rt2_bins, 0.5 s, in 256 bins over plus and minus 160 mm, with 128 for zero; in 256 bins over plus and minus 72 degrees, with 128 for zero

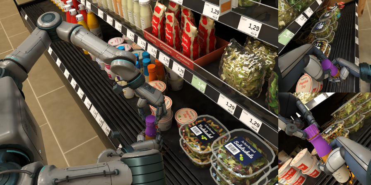R 504 34 370, 63 73 -26, 76 -65 1, 18, tips 19 22 120, 20 60 122, 3 51 122, -12 56 119, -29 63 108. L 489 9 470, -19 -7 -98, -76 64 10, 29, tips 15 -22 121, 24 -66 123, 6 -66 123, -8 -29 64, -17 -31 56. Camera 269 -617 1151, 22 74 -64, 91 -40 -14

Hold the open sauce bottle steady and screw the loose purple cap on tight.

0 128 128 128 128 128 128 249 128 128 128 128 128 128 128 128 128 128 128 128 129 130 129 128 128 128 128 128 128 218 130 119 125 127 131 127 128 132 126 128 128 128 128 128 128
